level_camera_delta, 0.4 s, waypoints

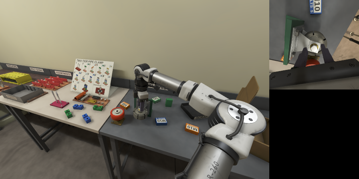R 37 384 469, 0 100 -1, 22 -1 -98, 40. Base. Camera 515, 0 49 87, 100 0 0

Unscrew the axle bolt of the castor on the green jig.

R500503500500500500460
